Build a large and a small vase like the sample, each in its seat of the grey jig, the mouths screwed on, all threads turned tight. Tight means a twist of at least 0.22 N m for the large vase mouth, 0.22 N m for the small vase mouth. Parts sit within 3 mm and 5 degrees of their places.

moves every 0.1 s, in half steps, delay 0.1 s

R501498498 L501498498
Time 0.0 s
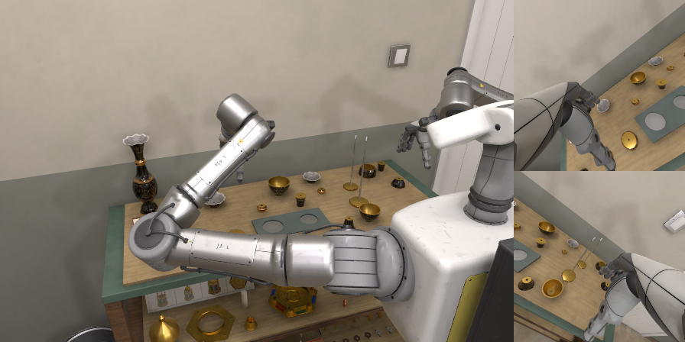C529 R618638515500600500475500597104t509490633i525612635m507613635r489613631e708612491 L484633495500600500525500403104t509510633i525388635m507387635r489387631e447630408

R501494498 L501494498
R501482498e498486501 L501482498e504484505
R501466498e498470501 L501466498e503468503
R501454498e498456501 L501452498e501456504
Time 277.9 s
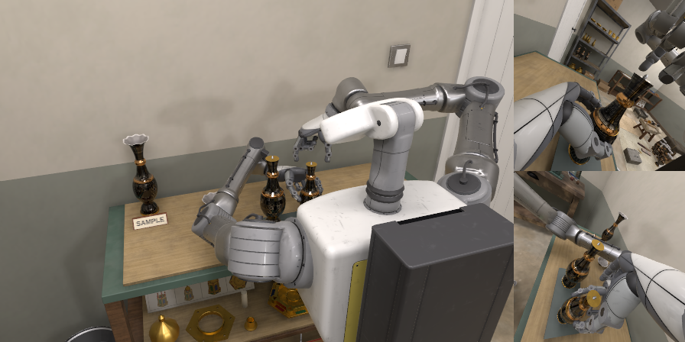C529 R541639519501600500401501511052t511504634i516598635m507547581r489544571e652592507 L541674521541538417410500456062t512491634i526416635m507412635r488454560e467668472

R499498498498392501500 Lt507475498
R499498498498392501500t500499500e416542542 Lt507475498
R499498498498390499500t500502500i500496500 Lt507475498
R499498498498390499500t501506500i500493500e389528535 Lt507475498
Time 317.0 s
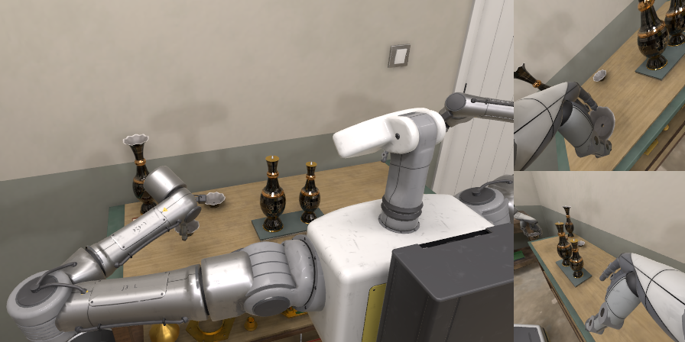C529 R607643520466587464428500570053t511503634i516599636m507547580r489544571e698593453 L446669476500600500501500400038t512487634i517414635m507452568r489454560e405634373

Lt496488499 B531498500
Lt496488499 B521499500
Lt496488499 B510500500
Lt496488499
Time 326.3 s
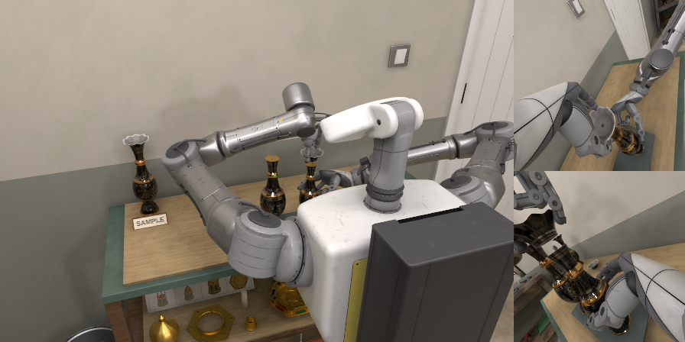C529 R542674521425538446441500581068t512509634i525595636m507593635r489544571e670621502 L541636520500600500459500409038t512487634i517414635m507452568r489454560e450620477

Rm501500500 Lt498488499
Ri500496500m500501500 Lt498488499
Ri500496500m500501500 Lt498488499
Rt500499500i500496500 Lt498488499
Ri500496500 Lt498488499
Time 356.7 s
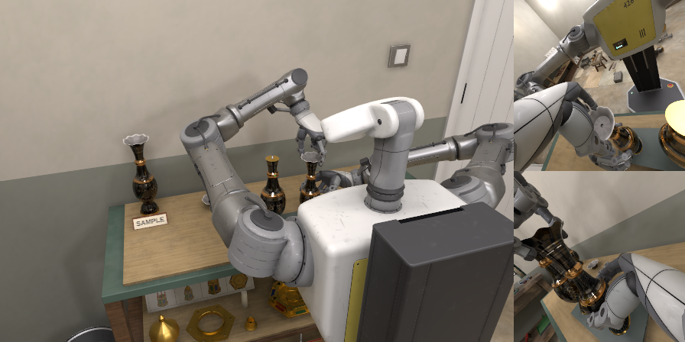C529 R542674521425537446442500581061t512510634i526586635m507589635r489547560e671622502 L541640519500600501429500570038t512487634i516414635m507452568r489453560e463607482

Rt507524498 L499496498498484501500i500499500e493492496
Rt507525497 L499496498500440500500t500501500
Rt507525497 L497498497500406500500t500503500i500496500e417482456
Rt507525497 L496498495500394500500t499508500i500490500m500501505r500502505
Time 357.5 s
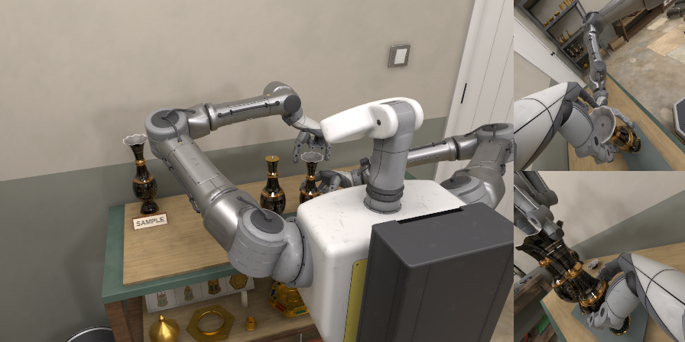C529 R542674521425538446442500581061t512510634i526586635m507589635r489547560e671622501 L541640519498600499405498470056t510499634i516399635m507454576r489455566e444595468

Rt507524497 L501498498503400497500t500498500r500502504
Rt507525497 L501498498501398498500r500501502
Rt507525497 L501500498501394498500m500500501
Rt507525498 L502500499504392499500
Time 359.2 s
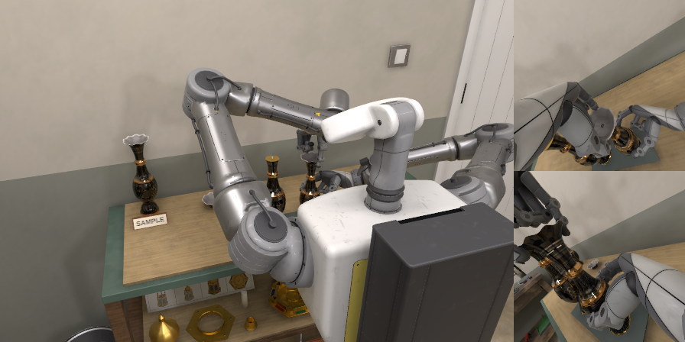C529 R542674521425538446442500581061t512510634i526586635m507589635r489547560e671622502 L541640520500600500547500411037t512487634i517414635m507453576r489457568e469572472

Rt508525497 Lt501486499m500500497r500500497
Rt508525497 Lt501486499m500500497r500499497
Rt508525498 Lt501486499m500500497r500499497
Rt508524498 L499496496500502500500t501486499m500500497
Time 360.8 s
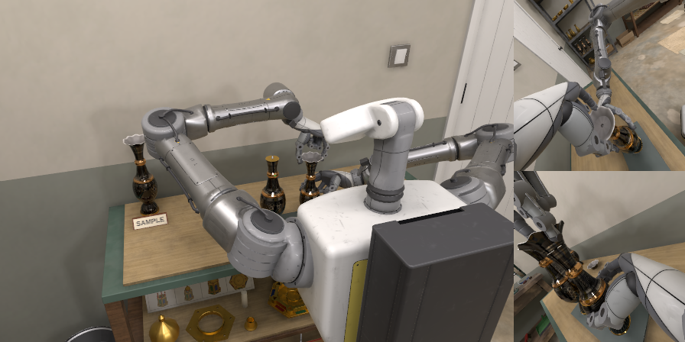C529 R542674521425538446442500581061t512510634i525586636m507590635r489547560e671622501 L541640519499600501402499479037t512487634i516415635m507451568r489453560e443596468

Rt507524497 L499498498498610499500t501487499
Rt507524497 L498498499498610501500t501487499e596528556
Rt507524497 L498496499496588501500t500493500i500507500e586502541
Rt507524497 L499496498496546501500t500499500i500500501
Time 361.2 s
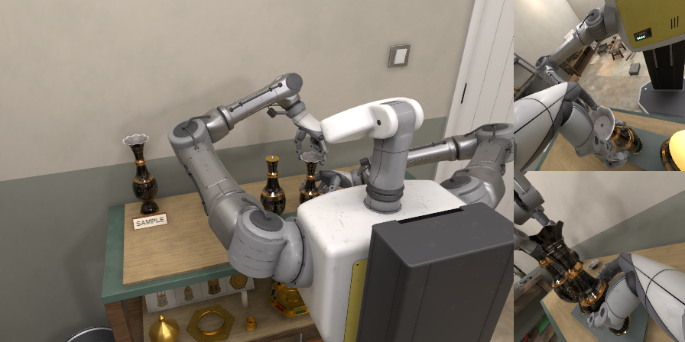C529 R542674521425538446442500581061t512510634i525586636m507589635r489547560e671622501 L541640519500600501418499557037t513486634i516415635m507451568r489453560e459606480

Rt507524498 L499496496498518501500t500501500i500499500
Rt507524498 L497496497500508500500
Rt507524498 L499496498500482500500i500500499
Rt507525497 L501496498500436500500t500501500e447484475
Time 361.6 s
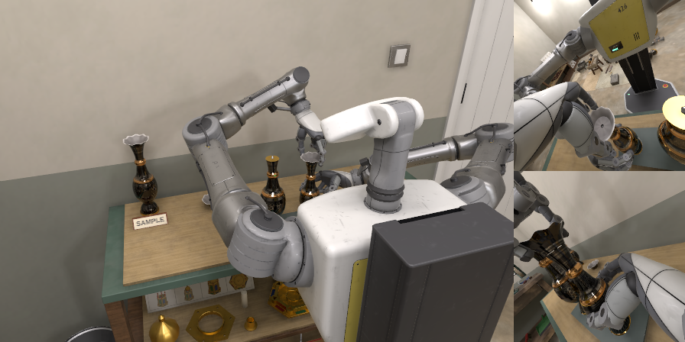C529 R542674521425538446442500581061t512510634i525586636m507589635r489547560e671622501 L541640519500600500431500573041t512489634i516412635m507451568r489453560e463605482

Rt507525497 L499498496500402500500t499504500i500496500m500500501
Rt507525497 L496498495500392500500t499508500i500490500m500501506r500502505
Rt507524498 L499498496501392498500t498511500i500487500e428448441
Rt507524498 L501498498501392498500t499506500i500492500m500500506r500501506
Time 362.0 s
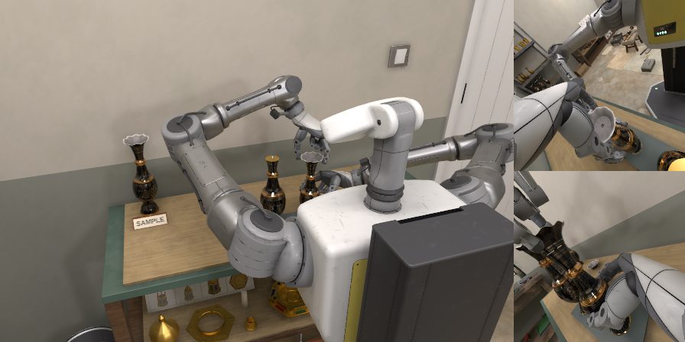C529 R542674521425538446442500581061t512510634i525586636m507589635r489547560e671622501 L541640519498600500402498521047t511493634i516408635m507452569r489454561e450600474

Rt507525498 L499498498501394498500t500501500i500498500m500500506r500501506
Rt507524498 L499498498503398497500t500497500i500502500m500501506r500501505
Rt507524497 L501500496503400497500r500501504
Rt507524497 L501500496501400498500r500501502
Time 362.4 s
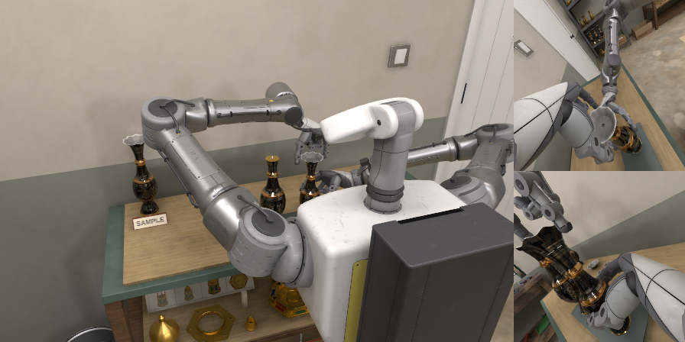C529 R542674521425538446442500581061t512510634i525586636m507589635r489547560e671622501 L541639520499600499416498445056t511498634i516400635m507453578r489456569e443584463

Rt507524497i499487498 L501500498502398499500m500500501
Rt507524498 L502500499502394499500
Rt507525498 L501498502502392501500t500498500i500504500e583458529
Rt507525498 L501498502502392501500t501495500i500507500
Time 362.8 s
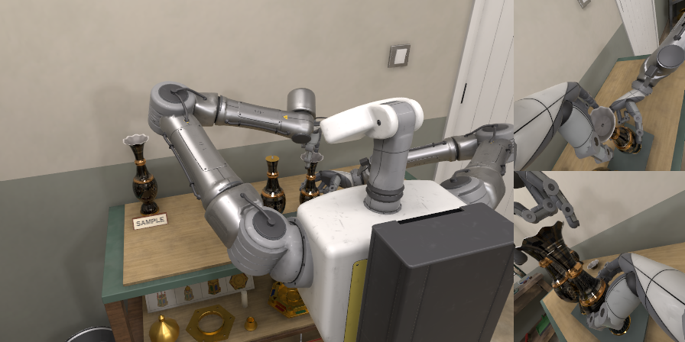C529 R542674521425538446442500581061t512510634i526586635m507589635r489547560e671622501 L541640519501600499487499401054t511497634i516401635m507453580r489457571e456574466

Rt507525498 L500498500503404503500t501492500i500510500e598460525
Rt507524498 L498500499501440504500t502490500i500511500
Rt507524498 L497500497501476502500t502489500i500506500
Rt507524498 L495500497501494502500t499500500i500502500
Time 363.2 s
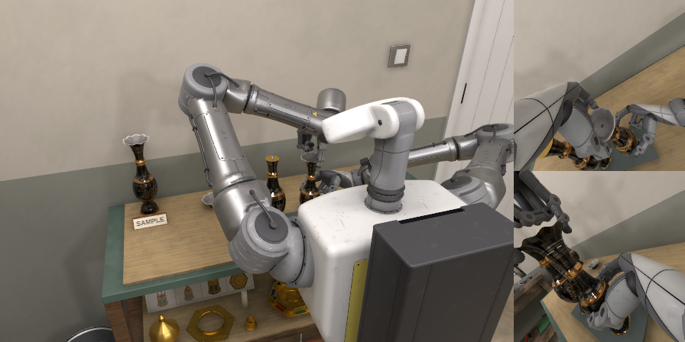C529 R542674521425537446442500581061t512510634i526586635m507590635r489547560e671622502 L542639520501600500541499409041t512489634i516411635m507453580r489457571e468569469

Rt507524497 Lt500496500i501507500m500500499r500500499
Rt507524497 Lt500491499i501513499m500500496r500500497
Rt507525497 Lt500487499i501515499
Rt507524498 Lt501486499i501515499m500500497r500500497
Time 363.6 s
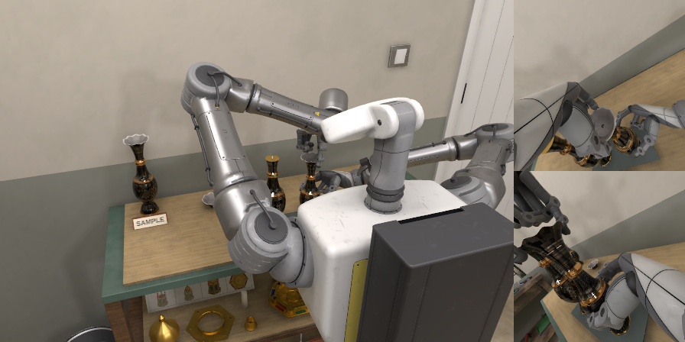C529 R542674521425538446442500581061t512510634i526586635m507589635r489547560e671622502 L542640520500600500543500410039t512488634i517413635m507453579r489457570e469568469

Rt507524498 L499498496500512500500t501486499m500500497r500500497
Rt507524498 L499500496500552500500t501486499m500500497r500500497
Rt507524498 L499500496499590498500t501486499i501515498m500500497r500500497e412538481
Rt507524498 L495500497499604498500t501486499m500500497r500499497
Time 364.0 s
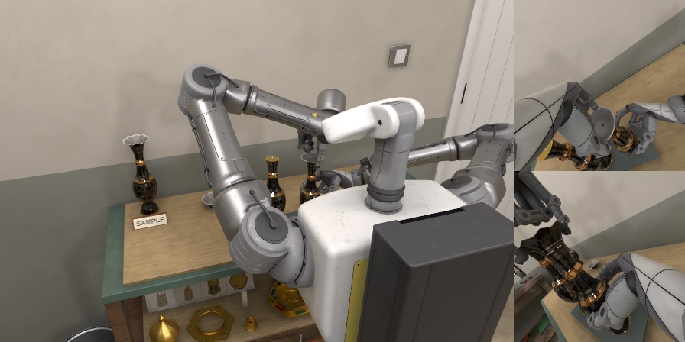C529 R542674521425537446442500581061t512510634i526586635m507589635r489547560e671622502 L542640520499600500528500404037t512487634i517414635m507453574r489457566e465570469

Rt507525498 L497500497501606498500t501487499m500500497r500499497
Rt507525497 L499500496501606498500t501486499m500500497r500499497e427544475
Rt507525497 L497500497499606498500t501486499m500500497
Rt507525497 L495498497499602496500t501486499i501513499m500499498r500499498
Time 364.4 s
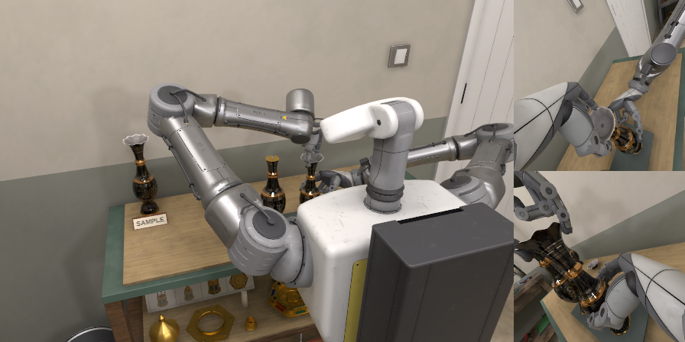C529 R542674521425538446442500581061t512510634i526585635m507589635r489547560e671622501 L542640519498600500452499412037t512487634i517415635m507453570r489456562e447579463

Rt507524498 L498496499501598496500t501487499m500499498e480568518
Rt507524498 L498496501501598496500t500487499m500499499r499498499
Rt507524498 L496498499499600498500t500487499
Rt507524497 L498496499498602499500t500487499
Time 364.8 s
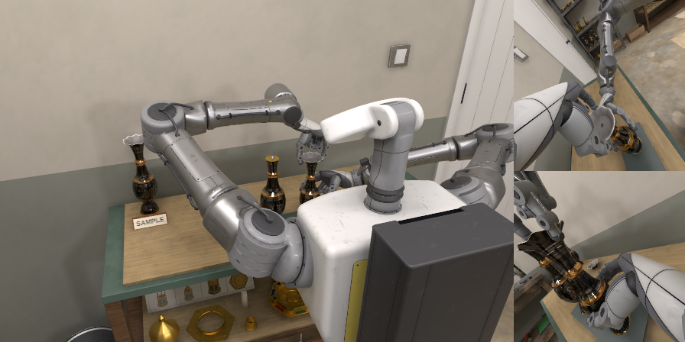C529 R542674521425538446442500581061t512510634i526586635m507589635r489547560e671622501 L541640519499600501405499468037t513486634i517415635m507452568r489454560e443591466

Rt507525497 L499496498498606499500t500487499
Rt507524498 L499498498498608499500t500487499
Rt507524498 L498496499498602499500t500490499i500511499e592528554
Rt507524498 L499496498498570501500t500496500i500504500
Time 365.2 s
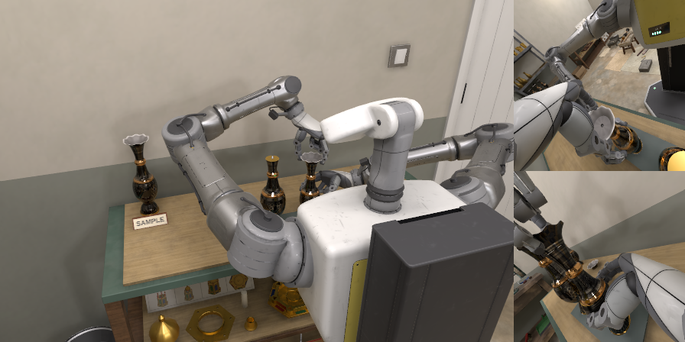C529 R542674521425538446442500581061t512510634i526586635m507589635r489547560e671622501 L541640519500600501415500553037t513486634i517415635m507452568r488453560e459605480

Rt507525497 L499496498498532501500t500501500i501500500
Rt507525497 L497496497498512501500i500499500
Rt507524498 L497494497498502501500
Rt507524498 L499496498500464500500t500501500i500499500
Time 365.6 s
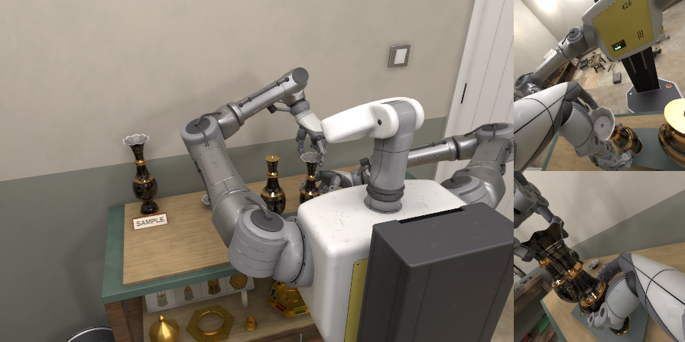C529 R542674521425538446442500581061t512510634i526586635m507589635r489547560e671622502 L541640519500600500430500571040t512488634i517413635m507452568r488453560e464605482

Rt508525497 L501496498501418502500t500502500i501498500e430484463
Rt508525497 L497498497500396500500t499506500i500492500m500501503r500501503
Rt508525497 L499498496501392498500t498510500i499488500m500501506r500501505e419456441
Rt508524498 L499498498501394498500t499508500m500500506r500501506
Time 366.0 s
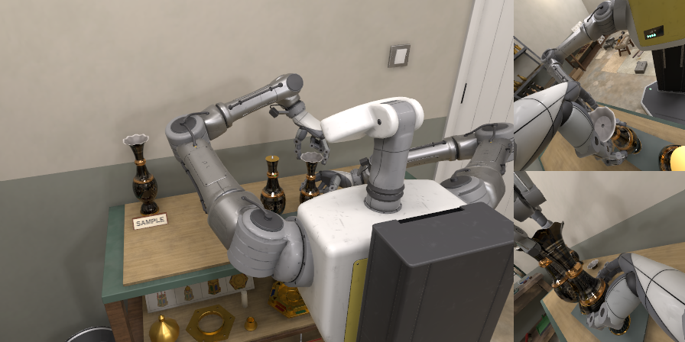C529 R542674521425538446442500581061t512510634i526586635m507589635r489547560e671622501 L541640519498600500402499520047t511493634i517407636m507452569r488454562e448598473

Rt508524498 L501498498501396498500t500503500i500497500m500500507r501501506
Rt508524498 L501498498503398497500t500499500i500501500m500500506r501501505
Rt508524497 L501498496503400497500t500498500m500501505r500502504
Rt508525497 L501498496503398497500m500500503
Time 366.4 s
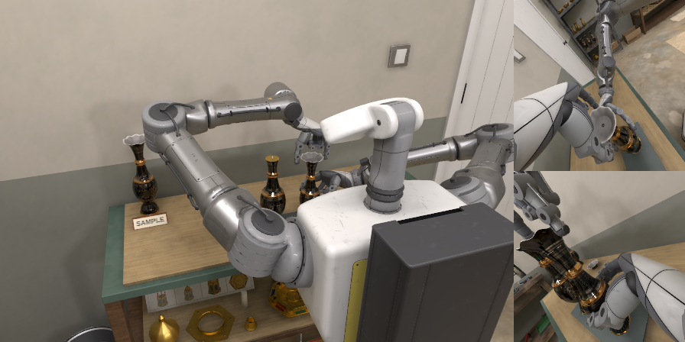C529 R542674521425538446442500581061t512510634i526586635m507589635r489547560e671622501 L541640520499600499416498446055t511498634i517401636m507453578r489455569e443584463

Rt508524497 L501500498502396499500r500501502
Rt508524498 L502500499502394499500
Rt508524498 L501498502502392499500t500501500e575456525
Rt508525498 L500498500502390501500t501497500i500503500
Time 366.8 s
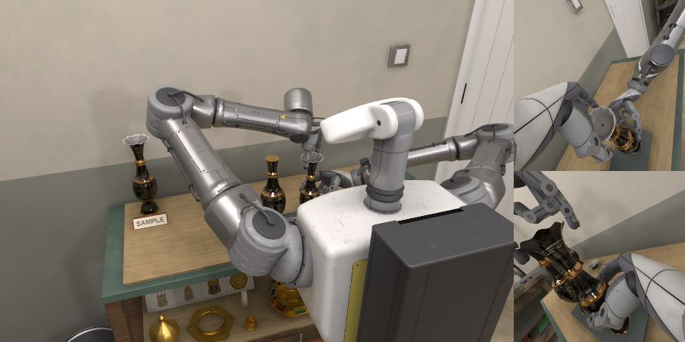C529 R542674521425538446442500581061t512510634i526586635m507589635r489547560e671622501 L541640519500600499469499405054t511497634i516401636m507453580r489457571e449578465

Rt508525497 L500498500503392503500t501494500i500507500
Rt508525497 L500498500501418504500t502490500i500510500
Rt508524498 L499498498501458502500t502489500i500510500e548482510
Rt508524498 L497500497501486502500t502490500i500510500
